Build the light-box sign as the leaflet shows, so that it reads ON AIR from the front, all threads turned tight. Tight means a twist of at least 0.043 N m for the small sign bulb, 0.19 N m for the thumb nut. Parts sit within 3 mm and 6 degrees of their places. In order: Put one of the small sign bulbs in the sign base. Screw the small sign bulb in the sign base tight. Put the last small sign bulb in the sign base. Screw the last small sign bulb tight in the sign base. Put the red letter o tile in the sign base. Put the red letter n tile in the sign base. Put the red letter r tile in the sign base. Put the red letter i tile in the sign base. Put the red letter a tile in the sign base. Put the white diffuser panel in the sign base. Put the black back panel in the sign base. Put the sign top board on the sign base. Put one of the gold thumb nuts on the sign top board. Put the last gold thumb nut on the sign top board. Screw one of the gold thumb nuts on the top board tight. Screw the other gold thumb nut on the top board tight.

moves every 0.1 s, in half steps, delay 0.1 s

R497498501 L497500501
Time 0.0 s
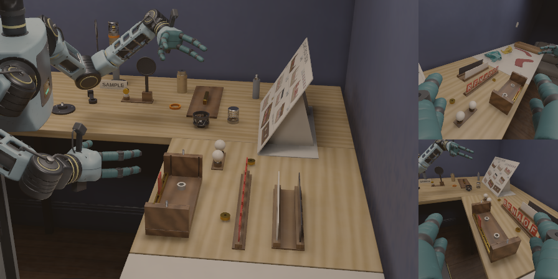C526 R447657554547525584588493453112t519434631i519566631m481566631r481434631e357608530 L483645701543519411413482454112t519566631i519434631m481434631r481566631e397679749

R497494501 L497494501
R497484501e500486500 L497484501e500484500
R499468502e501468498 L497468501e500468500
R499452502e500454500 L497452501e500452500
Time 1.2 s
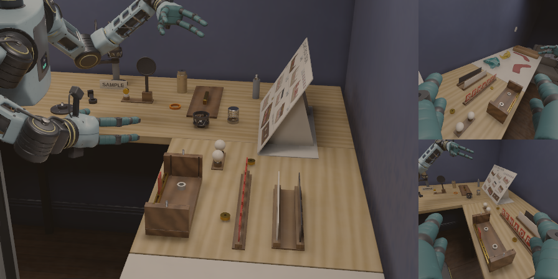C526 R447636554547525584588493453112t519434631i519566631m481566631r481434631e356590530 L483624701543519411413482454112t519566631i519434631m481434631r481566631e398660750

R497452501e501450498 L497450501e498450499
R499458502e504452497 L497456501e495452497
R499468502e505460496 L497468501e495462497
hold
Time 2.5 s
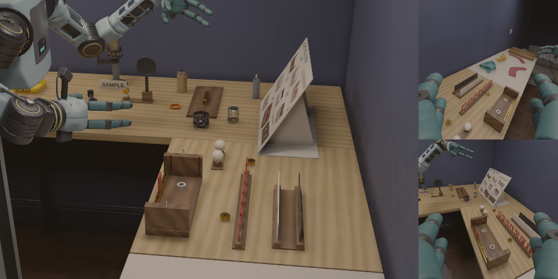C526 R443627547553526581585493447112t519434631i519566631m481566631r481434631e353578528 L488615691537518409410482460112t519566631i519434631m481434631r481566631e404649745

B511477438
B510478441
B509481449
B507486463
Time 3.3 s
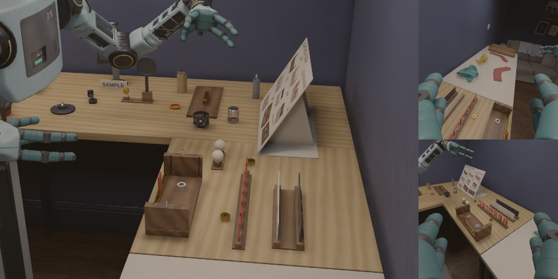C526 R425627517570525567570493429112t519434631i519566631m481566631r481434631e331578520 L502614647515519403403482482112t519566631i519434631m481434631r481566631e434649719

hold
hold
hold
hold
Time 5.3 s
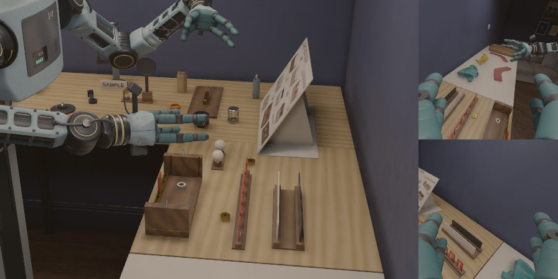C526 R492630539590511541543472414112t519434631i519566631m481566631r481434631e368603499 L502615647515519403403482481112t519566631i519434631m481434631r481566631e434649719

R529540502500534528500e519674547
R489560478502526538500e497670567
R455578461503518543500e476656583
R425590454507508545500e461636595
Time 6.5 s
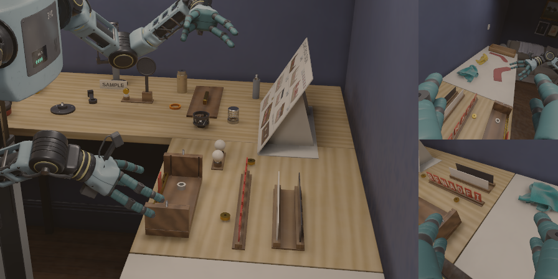C526 R466664528576556532540499408112t519434631i519566631m481566631r481434631e357659533 L502614647515519403403482482112t519566631i519434631m481434631r481566631e434649719

hold
hold
hold
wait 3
R496498503
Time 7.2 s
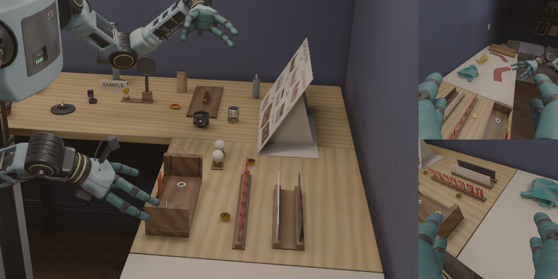C526 R465665528575557533540500408112t519434631i519566631m481566631r481434631e356660535 L502614647515519403403482481112t519566631i519434631m481434631r481566631e434649719

hold
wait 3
L497492496496500503500
L495478488487500507500e503498499
L495458476475498516500e504496497
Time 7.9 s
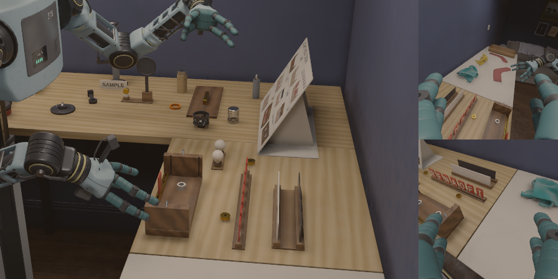C526 R464665528575557533540500408112t519434631i519566631m481566631r481434631e356660535 L502614647515518403404481482112t519566631i519434631m481434631r481566631e434649719

L494436467463498525500e505496498
L492414461450500536500e508496498
L493394459436502549500e509496496
L495380463424506565500e510496494
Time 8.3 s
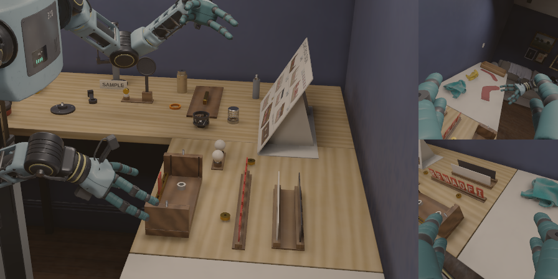C526 R464665528575557533540500408112t519434631i519566631m481566631r481434631e356660535 L501602641514497401408462488112t519566631i519434631m481434631r481566631e435648719

L502376471415510583500e510496494
L516378484408516600500e511496492
L533394494403520615500e513494493
L556420502402526631500e514494492
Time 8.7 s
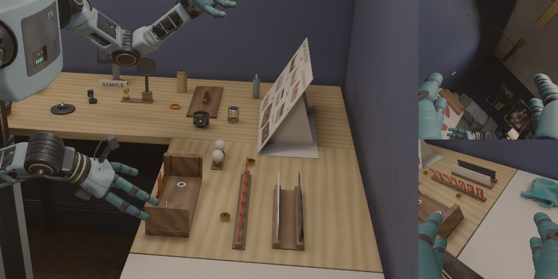C526 R464665528575557533540500408112t519434631i519566631m481566631r481434631e356660535 L503580636520457412438425523112t519566631i519434631m481434631r481566631e437647718

L576462504402530647500
L591512498404532659500
L594568488408528669500
L584626473414522674500
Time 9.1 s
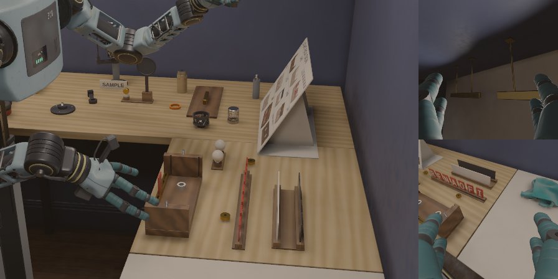C526 R464665528575557533540500408112t519434631i519566631m481566631r481434631e356660535 L517574637553443437515434573112t519566631i519434631m481434631r481566631e440645717

L559678460423514679500e514492492
L525720455436504680500e515488494
L493746471446488678500e515486497
L479754509452466675500e514488496
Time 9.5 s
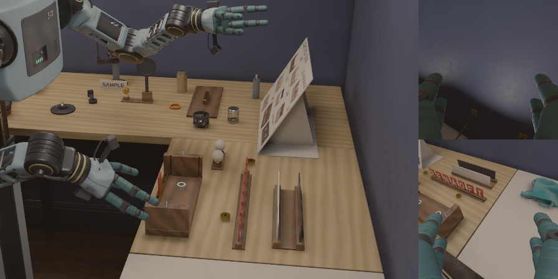C526 R464665528575557533540500408112t519434631i519566631m481566631r481434631e356660535 L528606631585493449552516584112t519566631i519434631m481434631r481566631e442644716

R497498501 L477744558454438669500e512494491
L478722597456414656500e510498487
L474690616462398637500e506504485
L465654616471394617500e504506484
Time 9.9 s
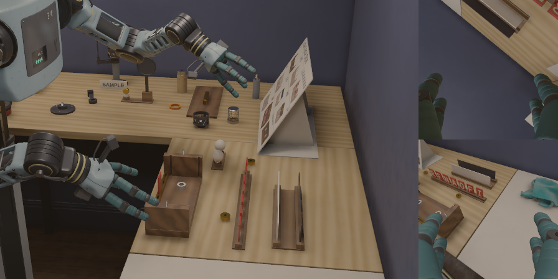C526 R464665528575557533540500408112t519434631i519566631m481566631r481434631e356660535 L524649641572563470478562576112t519566631i519434631m481434631r481566631e443643715

L456620604479400598500e504508484
L449592586487414580500e503506486
L450566568494430563500e502506488
L458546550499446547500e501504489
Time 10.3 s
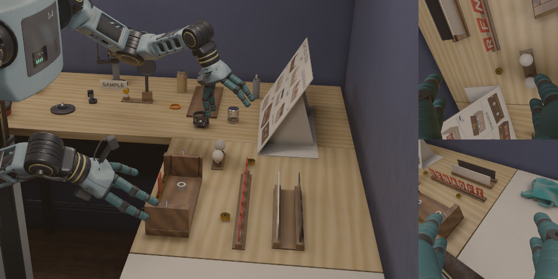C526 R464665528575557533540500408112t519434631i519566631m481566631r481434631e356660535 L516670658537592491415538536112t519566631i519434631m481434631r481566631e443645713

L471528532500464532500
L484514516502480517500
L493504508501492507500
hold
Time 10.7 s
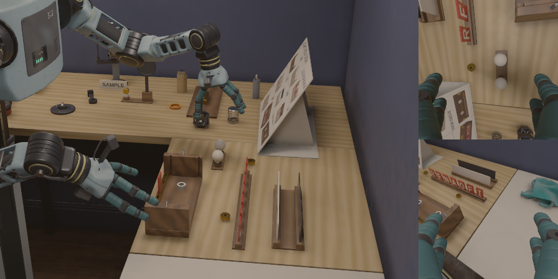C526 R464665528575557533540500408112t519434631i519566631m481566631r481434631e356660535 L511675663521598496404521517112t519566631i519434631m481434631r481566631e443645712

L499498502
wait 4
L496498503
hold
hold
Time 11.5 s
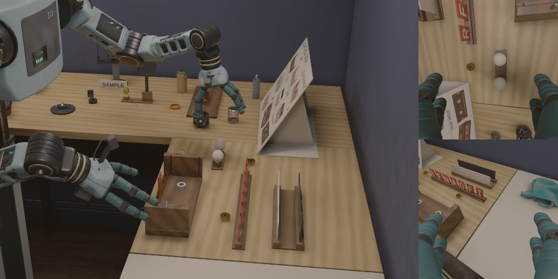C526 R464665528575557533540500408112t519434631i519566631m481566631r481434631e356660535 L511675663520598496404521517112t519566631i519434631m481434631r481566631e443645712

hold
L499502502496482503500t500498500i500502500m500502500r500498500
L500506500494462506500t500488500i500512500m500512500r500488500
L500510500491440509500t500488500i500512500r500488500
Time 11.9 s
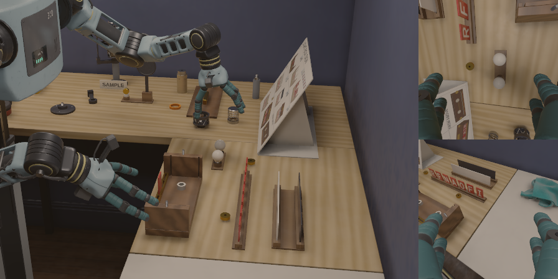C526 R464665528575557533540500408112t519434631i519566631m481566631r481434631e356660535 L511676664520598496403520511112t519565631i519435631m481435631r481565631e443646712

L498514499489424512500t500489500i500511500m500511500r500489500
L497516501489414512500t500489500i500511500m500511500r500489500
L497516501490410513500t500489500i500511500m500511500r500489500
L499518502490410513500t500489500i500511500m500511500r500489500
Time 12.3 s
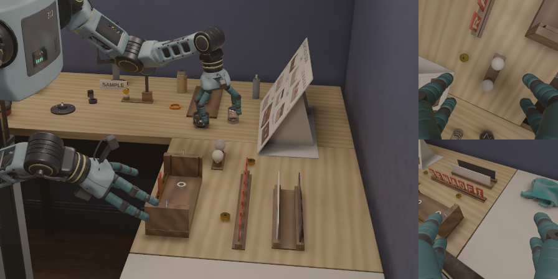C526 R464665528575557533540500408112t519434631i519566631m481566631r481434631e356660535 L511678664514599498407512466083t519549631i519449631m481449631r481551631e443648707

L499518502493410512500t500489500i500511500m500511500r500489500
L500520500493410512500t500489500i500511500m500511500r500489500
L498520499496410511500t500489500i500511500m500511500r500489500
L498524499499410511500t500488500i500511500m500511500r500489500
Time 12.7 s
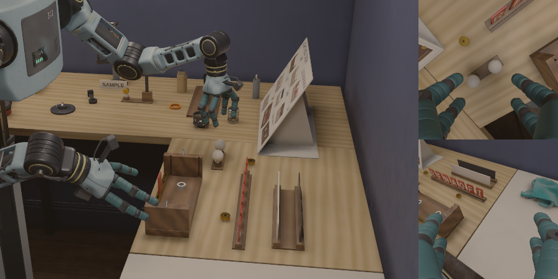C526 R464665528575557533540500408112t519434631i519566631m481566631r481434631e356660535 L511682664507600499437503422057t519535631i519462632m481462632r481538632e443651700

L497528501499414511500t500488500i500512500m500512500r500488500
L499536502500428509500t500494500i500511500m500511500r500489500e498508476
L499538502502446505500t500496499i500506499m500506499r500494499
L499528502501468503500t500496499i500504499m500504499r500496499
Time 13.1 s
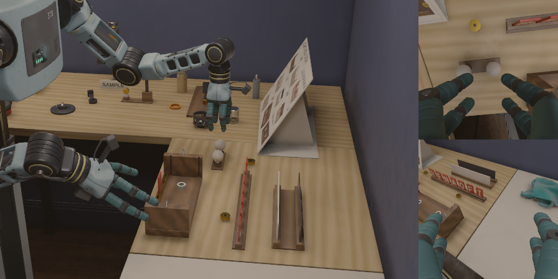C526 R464665528575557533540500408112t519434631i519566631m481566631r481434631e356660535 L511687663501600500481500402033t519524631i519475632m481475632r481525632e443653694

Lt500491498i500511497m500511497r500489497
Lt500498500i500505499m500505499r500495499
Lt500502501i500500501m500500501r500500501
Li500496501m500496501r500504501
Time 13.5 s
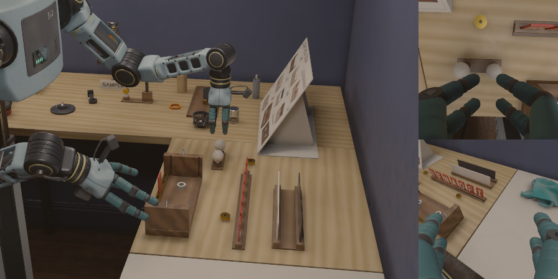C526 R464665528575557533540500408112t519434631i519566631m481566631r481434631e356660535 L511690664500600500491500400020t519518630i519482630m481482630r481518630e442654693

hold
Le507492513
Le514480536
Le522464556
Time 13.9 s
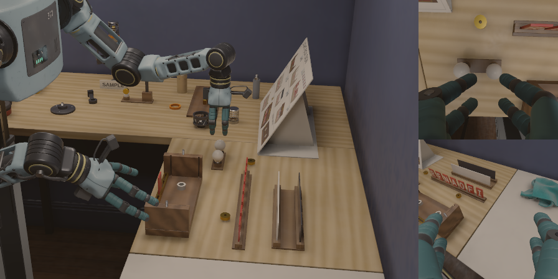C526 R464665528575557533540500408112t519434631i519566631m481566631r481434631e356660535 L511690663500600500490500400027t519521631i519478631m481478631r481522631e443654693

Le527454563
Le528446561
Le528442557
Le526444547
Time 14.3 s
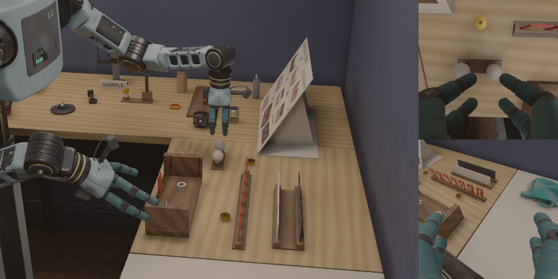C526 R464665528575557533540500408112t519434631i519566631m481566631r481434631e356660535 L511690663500600501490501400027t519522631i519478631m481478631r481522631e446647703

hold
hold
hold
hold
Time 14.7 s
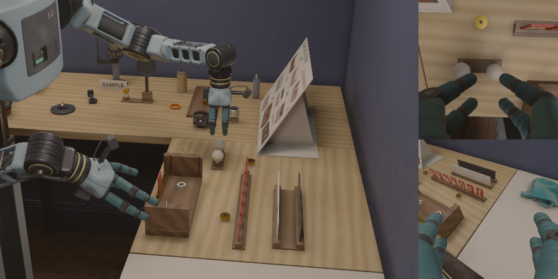C526 R464665528575557533540500408112t519434631i519566631m481566631r481434631e356660535 L511690664500600500490500400028t519522631i519478631m481478631r481522631e449640709

L497502501
L497516496
L495534493
L493550487
L493556487
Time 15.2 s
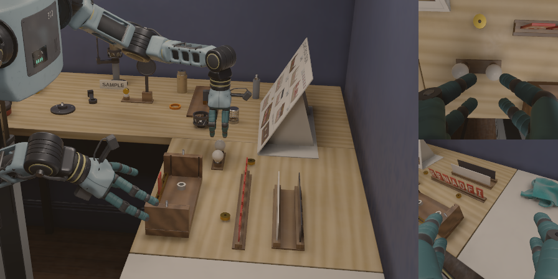C526 R464665528575557533540500408112t519434631i519566631m481566631r481434631e356660535 L510692663500600500490500400028t519522631i519478631m481478631r481522631e449641709

L495560488
L496560491
L496556495
L497550498
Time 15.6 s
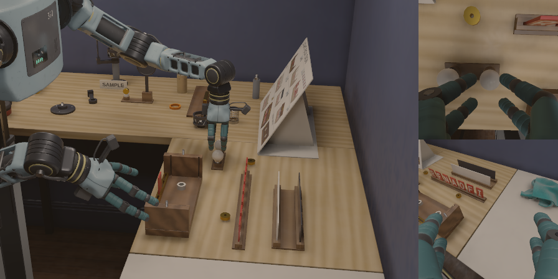C526 R464665528575557533540500408112t519434631i519566631m481566631r481434631e356660535 L510703661500600500490500400028t519522631i519478631m481478631r481522631e448644706

L497534501
L497518501t500494499i500504500m500504500r500496500
L499506502
L499502502t500494500i500504500m500504500r500496500
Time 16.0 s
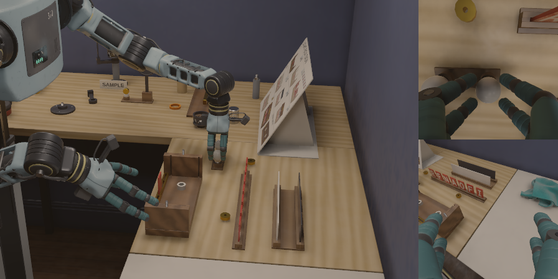C526 R464665528575557533540500408112t519434631i519566631m481566631r481434631e356660535 L510710660500600500490500400026t519521631i519478631m481478631r481522631e447646704

Lt500496500i500504500m500504500r500496500
Lt500496500i500504500m500504500r500496500
Lt500495500i500504500m500504500r500496500
Lt500501500i500504500m500504500r500496500
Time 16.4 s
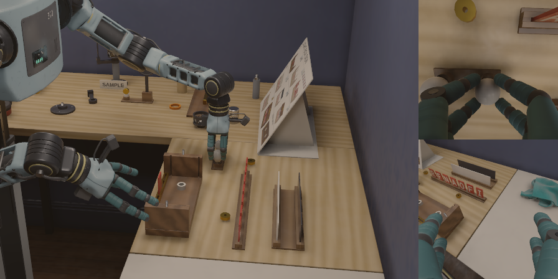C526 R464665528575557533540500408112t519434631i519566631m481566631r481434631e356660535 L510710660500600500490500400015t519514631i519483631m481483631r481517631e447646704

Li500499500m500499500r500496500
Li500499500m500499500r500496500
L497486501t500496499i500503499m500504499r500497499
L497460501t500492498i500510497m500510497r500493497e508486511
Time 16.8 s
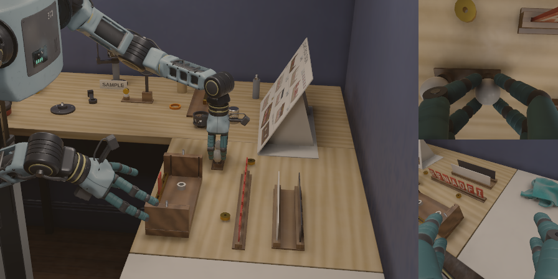C526 R464665528575557533540500408112t519434631i519566631m481566631r481434631e356660535 L510710660500600500490500400015t519515631i519484631m481484631r481514631e447646704

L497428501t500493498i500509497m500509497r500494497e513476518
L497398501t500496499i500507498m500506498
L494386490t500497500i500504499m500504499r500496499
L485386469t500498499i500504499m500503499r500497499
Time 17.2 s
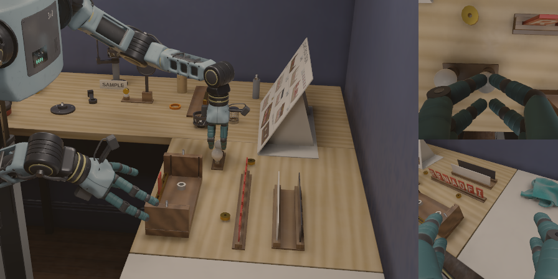C526 R464665528575557533540500408112t519434631i519566631m481566631r481434631e356660535 L510700660500600500490500400000t519508629i519491629m481492629r481508629e448643707

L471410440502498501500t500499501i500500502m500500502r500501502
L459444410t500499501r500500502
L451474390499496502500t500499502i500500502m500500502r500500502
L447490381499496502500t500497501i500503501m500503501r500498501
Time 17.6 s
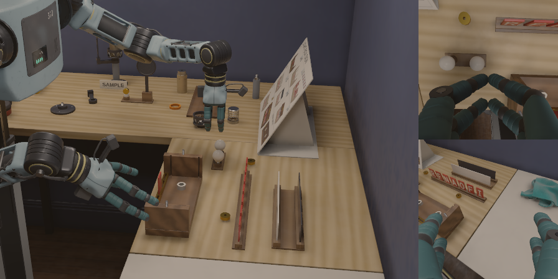C526 R464665528575557533540500408112t519434631i519566631m481566631r481434631e356660535 L506684652501600500491500400000t519507630i519492630m481492630r481508630e451640704

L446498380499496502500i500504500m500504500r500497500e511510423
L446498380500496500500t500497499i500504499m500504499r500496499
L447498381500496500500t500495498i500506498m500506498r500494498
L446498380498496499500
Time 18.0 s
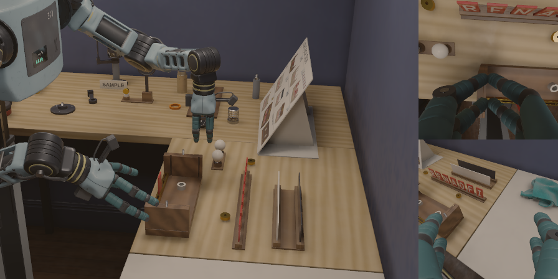C526 R464665528575557533540500408112t519434631i519566631m481566631r481434631e356660535 L498683631500600501493501400000t519506632i519493632m481493631r481507631e453642691

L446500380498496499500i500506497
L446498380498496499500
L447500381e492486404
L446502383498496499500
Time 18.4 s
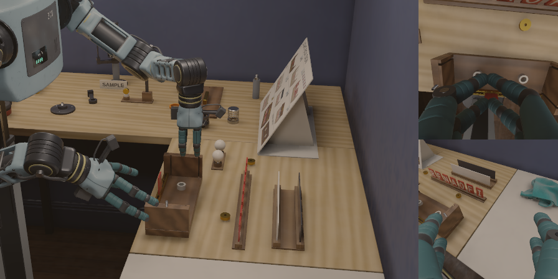C526 R464665528575557533540500408112t519434631i519566631m481566631r481434631e356660535 L489683609500600501496501400000t519505631i519493631m481494631r481506631e453643675

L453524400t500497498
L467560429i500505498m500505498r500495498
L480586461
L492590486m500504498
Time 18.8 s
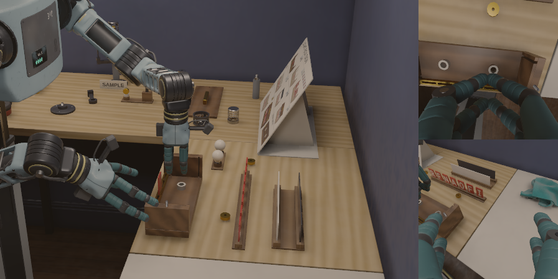C526 R464665527575557533540500408112t519434631i519566631m481566631r481434631e356660535 L481687591500600501498501400000t519505631i519493631m481494631r481506631e450641660

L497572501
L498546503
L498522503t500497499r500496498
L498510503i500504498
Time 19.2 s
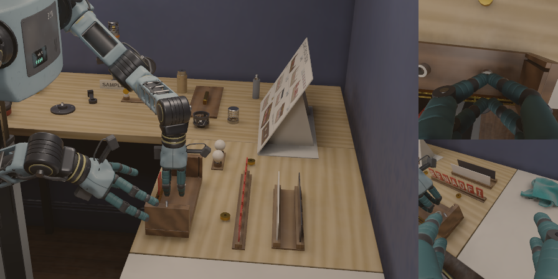C526 R464665528575557533540500408112t519434631i519566631m481566631r481434631e356660535 L480700589500600500498500400000t519505631i519493631m481494631r481506631e447644658

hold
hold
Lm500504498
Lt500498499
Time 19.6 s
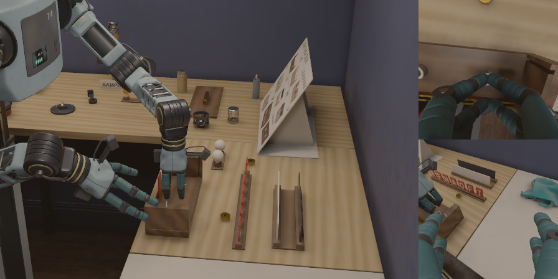C526 R464665528575557533540500408112t519434631i519566631m481566631r481434631e356660535 L480701589500600500498500400000t519506631i519493631m481494631r481506631e446644658

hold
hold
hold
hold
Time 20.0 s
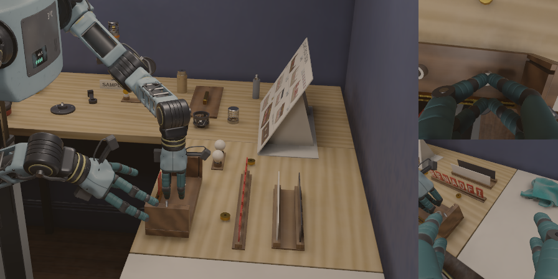C526 R464665528575557533540500408112t519434631i519566631m481566631r481434631e356660535 L480701589500600500498500400000t519506631i519493631m481494631r481506631e446644658

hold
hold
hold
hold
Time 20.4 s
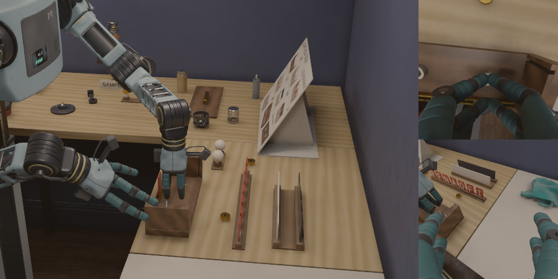C526 R464665528575557533540500408112t519434631i519566631m481566631r481434631e356660535 L480701589500600500498500400000t519506631i519493631m481494631r481506631e446644658

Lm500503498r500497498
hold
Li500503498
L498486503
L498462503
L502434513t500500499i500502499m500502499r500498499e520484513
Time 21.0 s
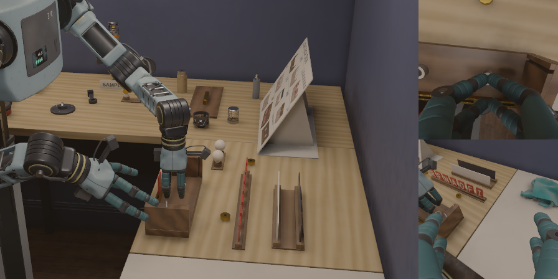C526 R464665528575557533540500408112t519434631i519566631m481566631r481434631e356660535 L480700589500600500498500400000t519506631i519493630m481493630r481506630e446644658

L510414531500504500500t500507500i500495500m500495500r500505500
L522416558500508500500t500515501i500486501m500486501r500514501
L535442589501512503500t500517501i500484501m500484501r500517501
L544470610501514503500t500512500r500513501
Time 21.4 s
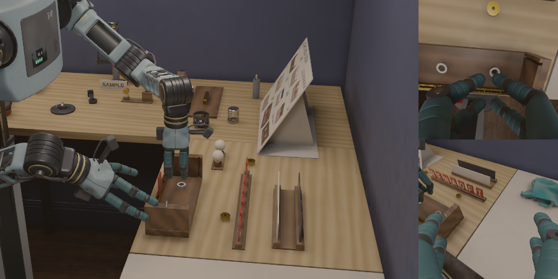C526 R464665527575557533540500408112t519434631i519566631m481566631r481434631e356660535 L483687595501600500495500400014t519515631i519485631m481486631r481514631e450642663

L551488622502516501500t500505499i500494500
L551496625502518501500m500498500r500502500e515500596
L551498625502518501500e511494595
L550498624500518500500e507490591
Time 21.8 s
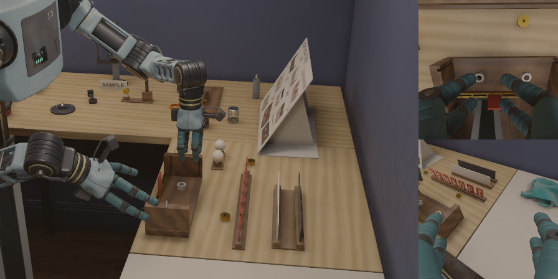C526 R464665528575557533540500408112t519434631i519566631m481566631r481434631e356660535 L491685615500600500485500401030t519523631i519477631m481477631r481523631e453643679

L550498624500518500500t500499501i500501500e501488588
L550500624500518500500m500501500r500499500e497486583
L550500624502516501500e495484578
L551500622503516499500t500499500e494480572
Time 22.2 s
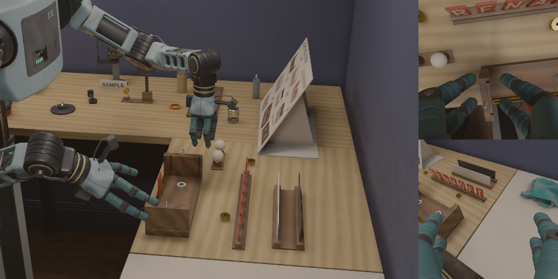C526 R464665528575557533540500408112t519434631i519566631m481566631r481434631e356660535 L500684637500600499475499403029t519523632i519477631m481477631r481523631e453641695

L551502622503516499500
L545520608501516498500
L531558579500512500500
L517584548
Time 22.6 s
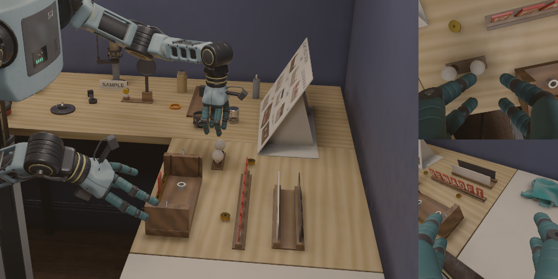C526 R464665528575557533540500408112t519434631i519566631m481566631r481434631e356660535 L508687656500600500466500406028t519522631i519478631m481478631r481522631e452638707

L506586522
L501566507
L497538501
hold
